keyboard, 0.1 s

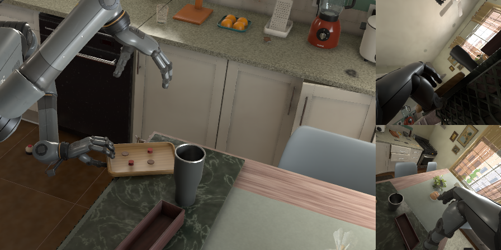R -52 657 1188, 0 100 0, 100 0 -5, 96, tips 17 -13 122, 29 106 124, 6 107 125, -18 107 121. L -173 1199 1545, 89 46 2, -46 89 6, 38, tips 17 -19 124, 26 -74 125, 6 -74 124, -15 -74 121. Camera 2175, 5 55 83, 100 -9 0

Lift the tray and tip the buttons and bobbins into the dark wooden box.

L> d2 f1 e1 l3 x1
